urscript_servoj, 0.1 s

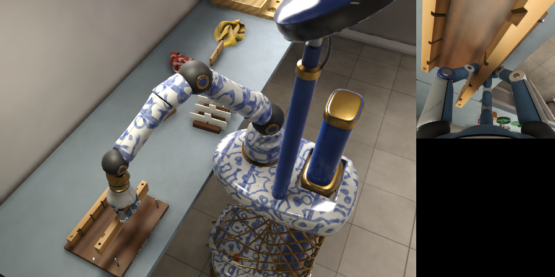R joints -39 41 27 86 -19 53 -112, 351 460 123, 1 9 -100, -100 -2 -1, 12, tips 0 -22 146, 6 8 142, -6 8 142. Torso joints 582. Base. Camera -184 900 1232, 30 -58 -76, -89 -46 -1
servoj([-0.6721, 0.7088, 0.4714, 1.5052, -0.3291, 0.9261, -1.9461])
rq_move(234)
set_thumb([0.000, -0.022, 0.146])
set_index([0.006, 0.008, 0.142])
set_middle([-0.006, 0.008, 0.142])
set_torso([0.582])
set_base([0.000, 0.000, 0.0000])

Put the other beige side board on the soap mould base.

servoj([-0.6960, 0.6711, 0.4812, 1.5858, -0.3194, 0.8846, -1.8886])
rq_move(237)
set_thumb([0.000, 0.011, 0.125])
set_index([0.002, -0.015, 0.132])
set_middle([-0.002, -0.013, 0.133])
set_base([0.000, 0.000, 0.0001])
